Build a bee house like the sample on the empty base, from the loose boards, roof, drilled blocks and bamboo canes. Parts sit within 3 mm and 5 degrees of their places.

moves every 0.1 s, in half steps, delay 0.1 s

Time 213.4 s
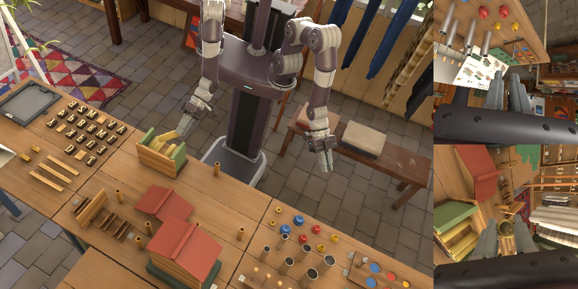C553 R477767471452556433491420440028e506671536 L624769429525564428595500532014e601667496

R484504577540442566500
R483512579543440566500
R483524585544442562500
R481536586544446555500e459514498
R481546574537456544500e456524488
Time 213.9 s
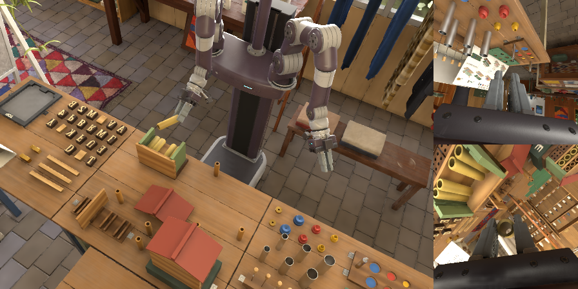C553 R473771491458556429564463433028e498670539 L624769429525564428595500532014e602667496

R484550558530466532500e457532484
R488542536521478519500e470530486
R491532521515486511500e477524485
R491540511512488511500
R490558503512486511500
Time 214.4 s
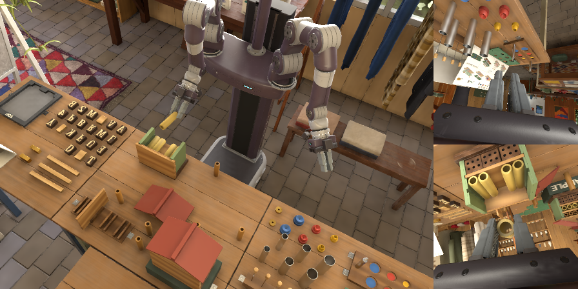C553 R470782502462563432585494447028e490679534 L624769429525564428595500532014e601667496

R484584484508488506500
R479598468504494502500
R479588468
R485564476
R492532488
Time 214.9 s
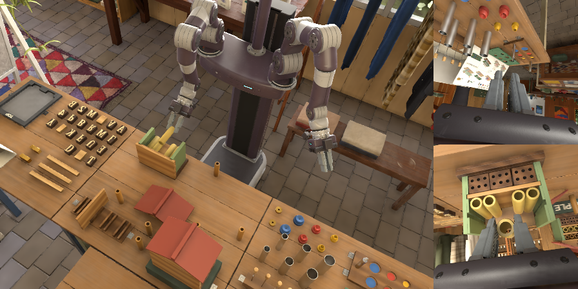C553 R465804496464565433588500453028e483700525 L624769429525564428595500532014e601667496

R499508498
hold
hold
R500524500
R499546498
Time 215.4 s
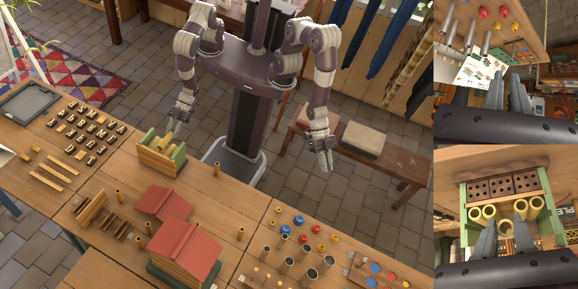C553 R465807495464565433588500453028e482703524 L624769429525564428595500532014e601667496

R500550500
R500538503
R501520504
R501506504500500500510
hold
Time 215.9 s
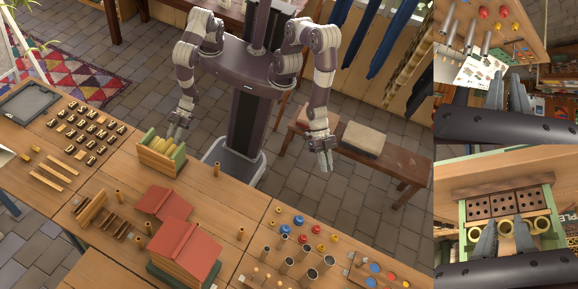C553 R465817494464564433588500453031e482712523 L624769429525564428595500532014e602667496

hold
hold
hold
hold
R506498516
R512498529
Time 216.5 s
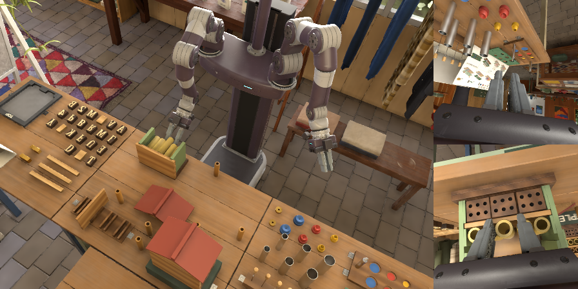C553 R465817494464565433588500453038e482712523 L624769429525564428595500532014e602667496

R513498534
R511500532
R507500520
R502500509
hold
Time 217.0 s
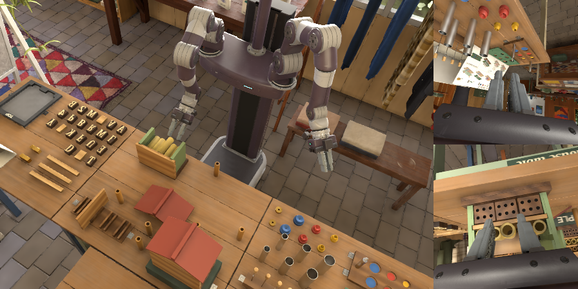C553 R468817501464565433588500453038e483713523 L624769429525564428595500532014e601667496

R500500503500500500474
hold
R500498503
hold
R498498501
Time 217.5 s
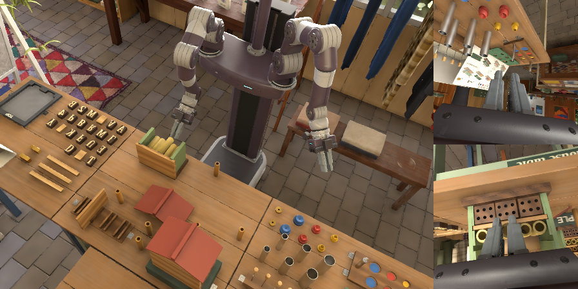C553 R468817501464565433588500453012e483713524 L624769429525564428595500532014e601667496

R494498492
R490498482
R489500475
R489498475
R489498478
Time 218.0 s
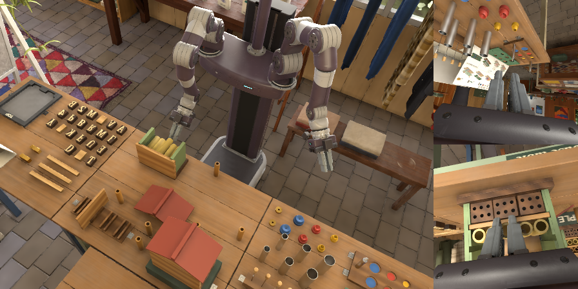C553 R466817496464565433588500453012e482712523 L624769429525564428595500532014e601667496

R490498482
R494498490
R499498498
hold
hold
R507488515500500500540
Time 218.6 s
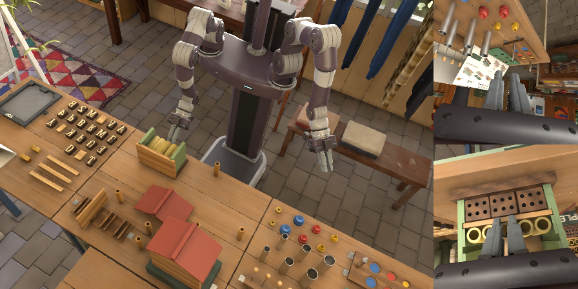C553 R464817493464565433588500453012e482712522 L624769429525564428595500532014e602667496

R512474527500500500540
R512450527500500500540
R508432519500500500540
R506432513500500500540
R502448509500500500540
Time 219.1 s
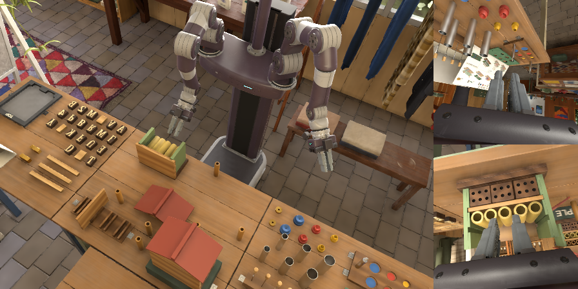C553 R467804498464565433588500453053e484699526 L624769429525564428595500532014e602667496

R500470506500500500540
R500490503500500500530
hold
hold
hold
hold
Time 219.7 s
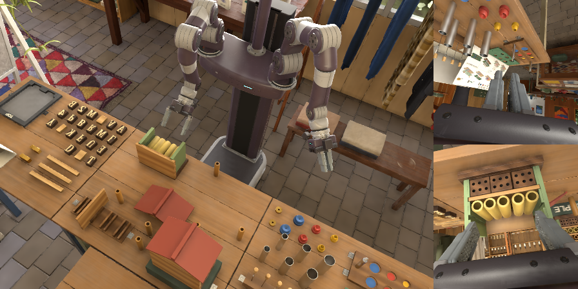C553 R467801499464565433588500453094e485695527 L624769429525564428595500532014e601667496

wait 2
R496498501497500500460
R481498490497500500460
R466498479500500500460
R456498469500500500462
R450500466
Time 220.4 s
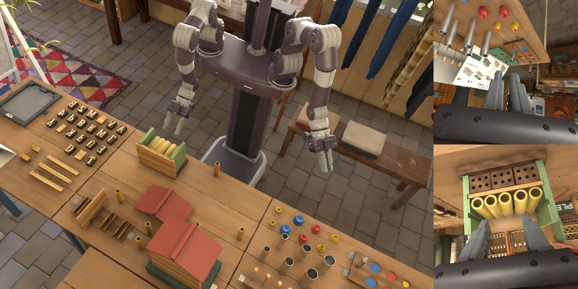C553 R463801495464565433588500453024e480695528 L624769429525564428595500532014e601667496

R449502464
R452504462
R463512463
R474518467
R486522478
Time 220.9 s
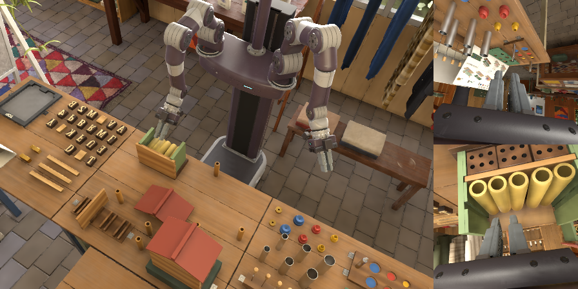C553 R451803485464565433588500453016e474698528 L624769429525564428595500532014e602667496

R494524490
R499516498
hold
hold
hold
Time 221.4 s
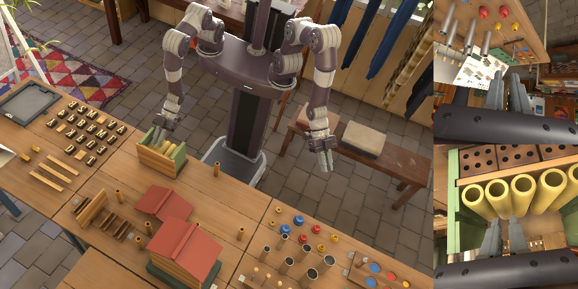C553 R449807482464565433588500453016e473701526 L624769429525564428595500532014e602667496

R500500503
R500504503502500499500
R500508503
R500510503
R500510503501500502500
R501508502
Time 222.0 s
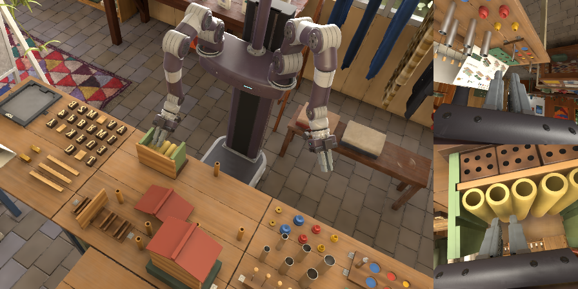C553 R449809482464565433588500453016e473703526 L624769429525564428595500532014e602667496

R501498504
R501498504500500497500
hold
hold
hold
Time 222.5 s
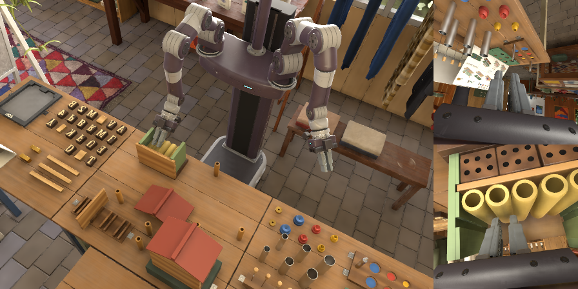C553 R449809482464565433588500453016e473703526 L624769429525564428595500532014e601667496

R500498503
R500498503501500502500
hold
R501500502
hold
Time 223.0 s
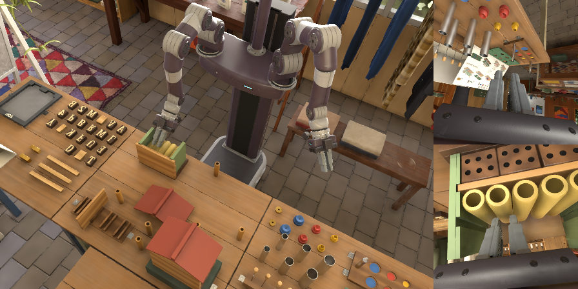C553 R450809482464566434588501453016e474703526 L624769429525564428595500532014e602667496

R501502502
hold
R503500500
hold
R502502499
R502500499
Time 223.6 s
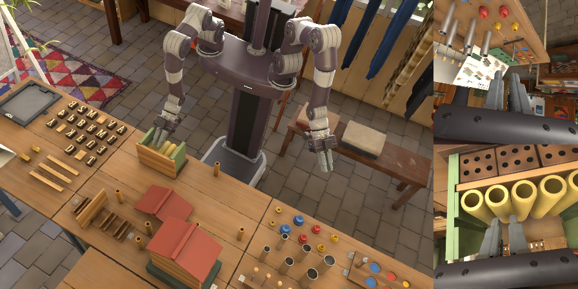C553 R450809482464566434588501453016e474703525 L624769429525564428595500532014e601667496

hold
hold
hold
R500490503
R502478506497498500500
R507464515
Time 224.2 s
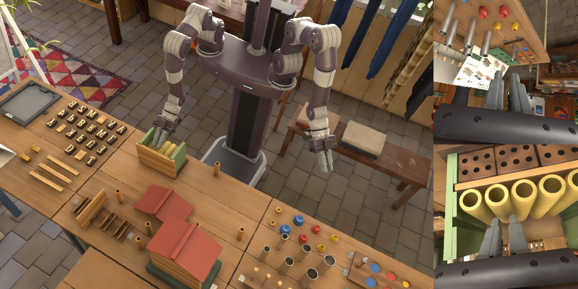C553 R450808482464566434588501453016e474701526 L624769429525564428595500532014e601667496

R516460528500500500540
R525464539500500500540
R535474544500500500540
R550490550500500500540
R559502552498500501533
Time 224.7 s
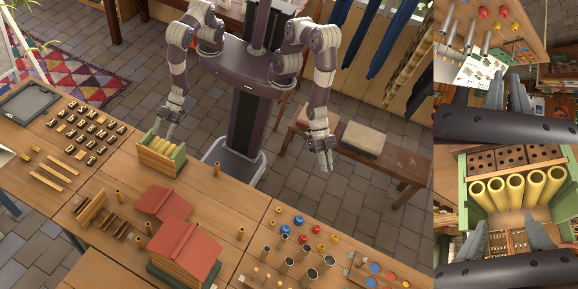C553 R457800490464565433588501453075e479693529 L624769430525564428595500532014e602667496

R554506546
R541504536
R522502520
R508500509
hold
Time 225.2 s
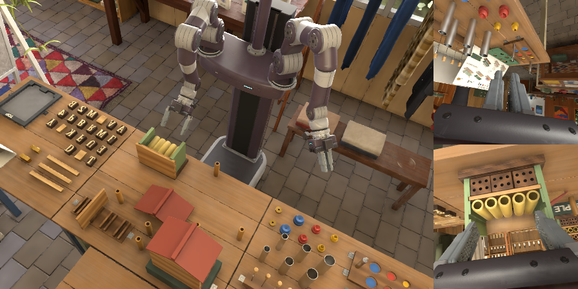C553 R467801499464565433588501453094e484696528 L624769429525564428595500532014e601667496

hold
R499486508501500502500
R499472514505502503500
R494468515508502506500
R485470510512504511500
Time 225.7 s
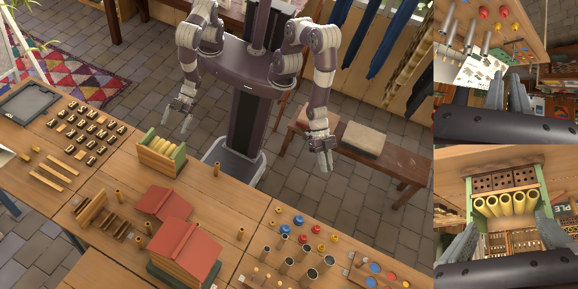C553 R467797501463566435588503453094e486691529 L624769429525564428595500532014e601667496

R462466501524510516500
R441462498534518518500
R438466495532522513500
R444472495527524504500
R456480495519522497500
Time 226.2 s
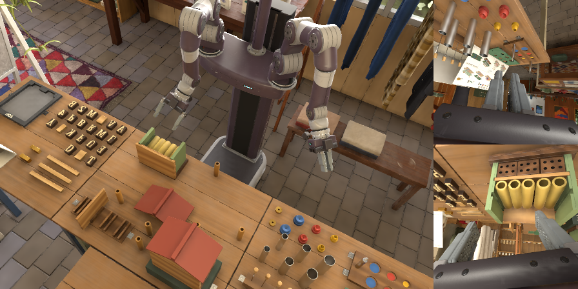C553 R455789500448573456580525446094e488677532 L624769429525564428595500532014e601667496

R466486494510516497500
R467488492506516495500
R464486491502516493500
R476490497500510494500
hold
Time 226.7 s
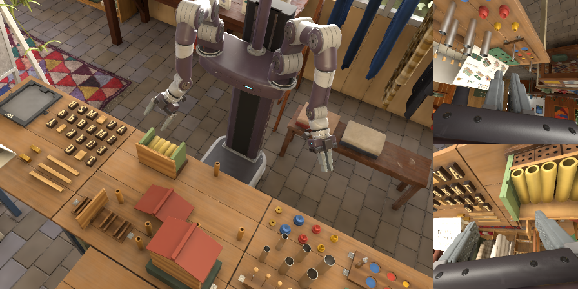C553 R446786498446579470573525436094e485674533 L624769429525564428595500532014e601667496

hold
hold
hold
R498498501 B505501500
B514502500
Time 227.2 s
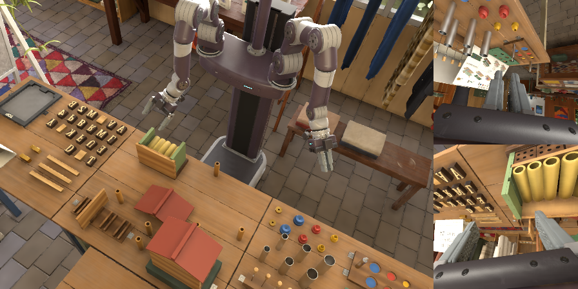C553 R446786498446579470573525436094e485674532 L624769429525564428595500532014e601667495

B525502501
B534503501
B543505501
B551506501
B557506502
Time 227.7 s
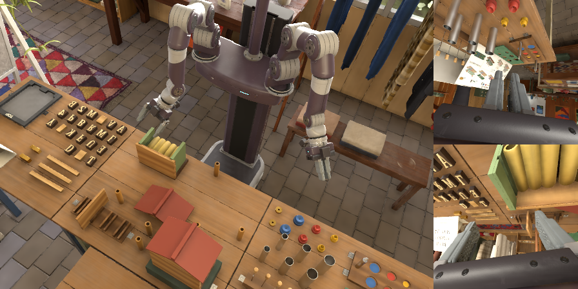C553 R439785483446579470573525436094e477674515 L618768415525564428595500532014e594667478

B561507502
B564508502
B565507502
B565507502
B562507502
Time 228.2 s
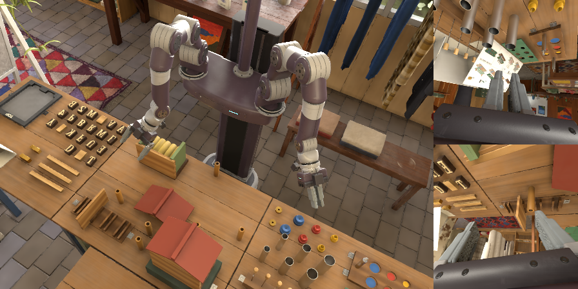C553 R426785451447579470573525437094e464674484 L605769384526564428594500533014e580667448

B560507502
B553506502
B546505501
B538504501
B529503501
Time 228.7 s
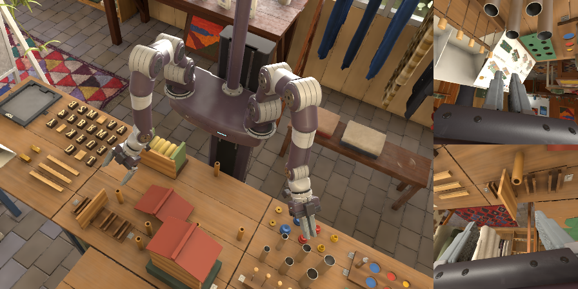C553 R415786424447579470574525437094e453673459 L595769358526565428594500534014e570667424

B519502501
hold
hold
hold
hold
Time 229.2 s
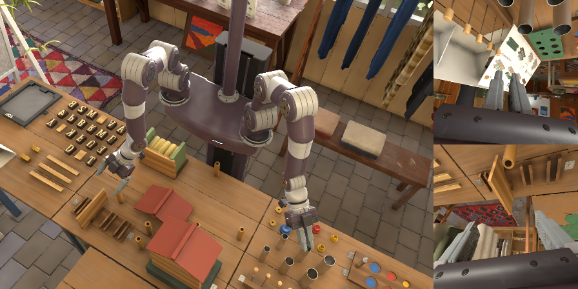C553 R413785418447579469574525437094e451673454 L593769353526564428594500534014e568667419

hold
hold
hold
hold
hold
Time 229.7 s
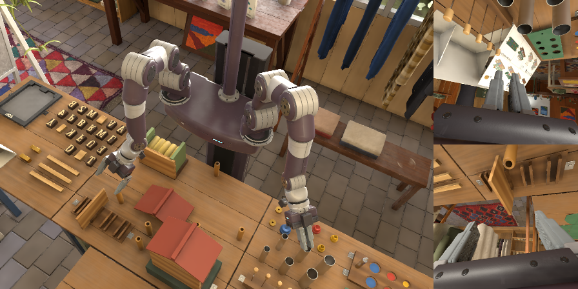C553 R412786418447579469574525437094e451674454 L592769353526564428594500534014e568667419

R508522509503498500500
R513546513
R513554513
R508548509
R502542506498500501500
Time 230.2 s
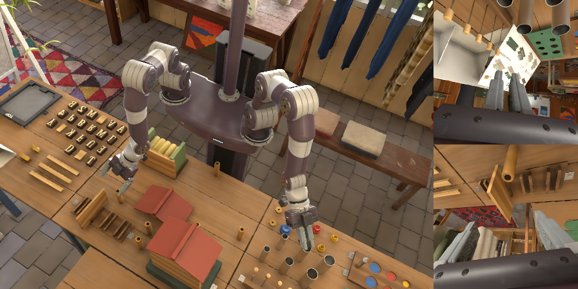C553 R415794420447579470574526438094e450682449 L592769353526564428594500534014e568667419

R496532501
R496518501497500500500
hold
hold
hold
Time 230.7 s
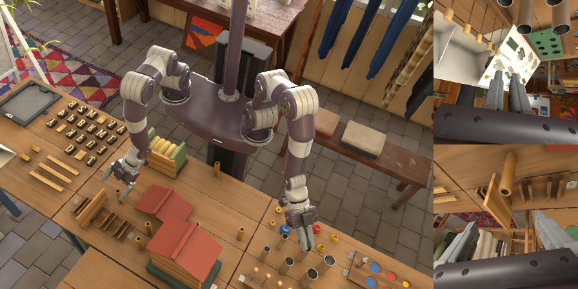C553 R414800420447579469574526438094e449687447 L592769353526564428594500534014e568667419

R484502503498496494460
R467508501491490486460
R447514502485482479460
R436520503483478473483
R435530499487480474500
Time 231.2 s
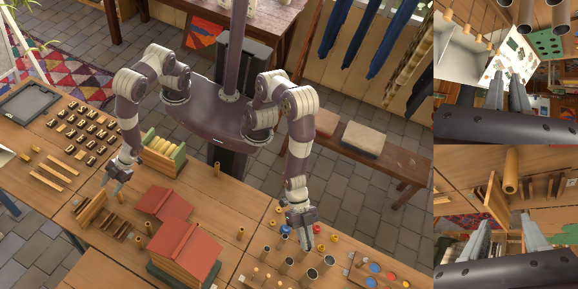C553 R406803420459581459581513443043e435689455 L593769353526564428594500534014e568667419

R446540490490486482500
R464546481494492489500
R480542478
R491526486
R499510496498500501460
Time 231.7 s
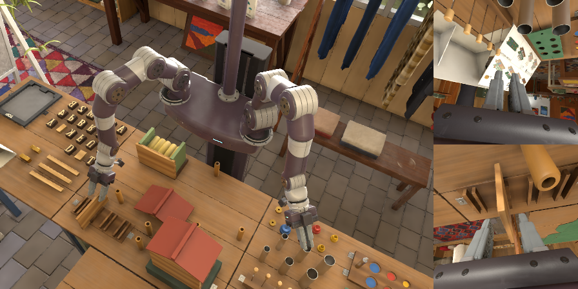C553 R396814416472583452587500451044e424699456 L592769353526564428594500534014e568667419

R501502502498500501460
R501500502500500500460
hold
hold
R498498501500500500474
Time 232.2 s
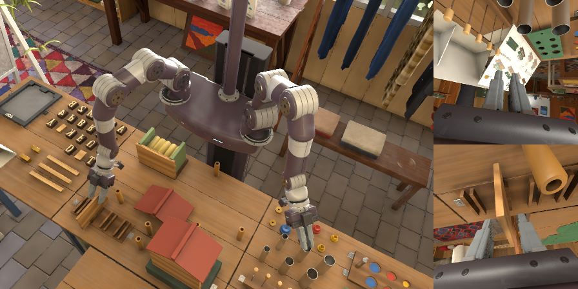C553 R396814415472583451587500451012e424700456 L592769353526564428594500534014e568667419

hold
hold
R501498502
hold
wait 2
R500474503
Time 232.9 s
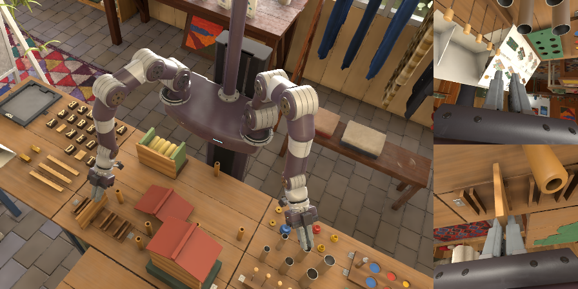C553 R395814415472583452587500451009e424700456 L592769353526564428594500534014e568667419

R500448503
R503428503498498501500
R504420505500494503500
R505434509501490504500
R504456512501486507500
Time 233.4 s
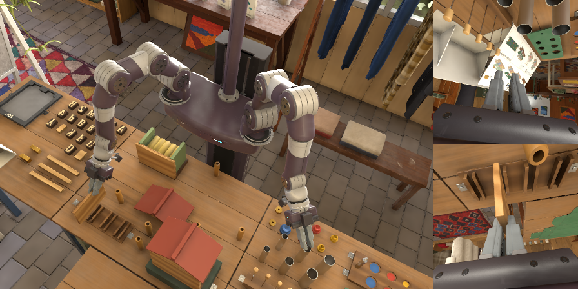C553 R396798416472582451589502454009e428685461 L592769353526564428594500534014e568667419

R507470515501482507500
R511470520502476512500
R521466535504462517500
R533466556505446522500
R541468570506430526500
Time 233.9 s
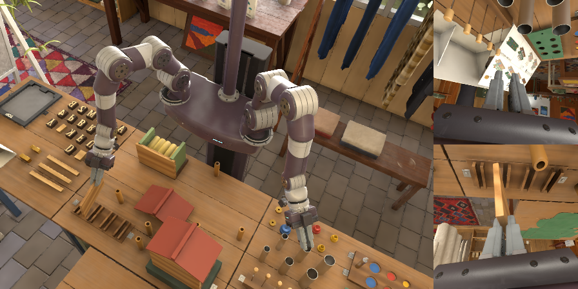C553 R401790424477581445597515482009e429678469 L592769353526564428594500534014e568667419

R546474579502418532500
R549482579498414533500
R550484580491414533500
R552486579482416532500
R553488581474418534500
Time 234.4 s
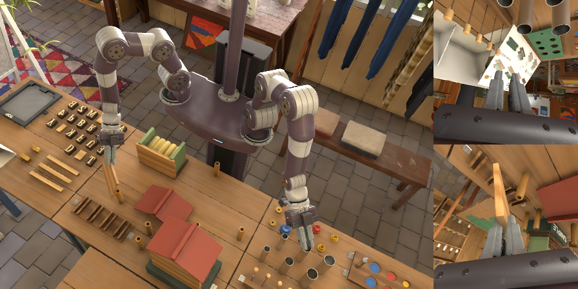C553 R413785444500574433574545550009e424674487 L592769353526564428594500534014e568667419

R555490584464422535500
R555488587455430534500
R554488588448442534500
R553490584445454534500
R544492570452470526500
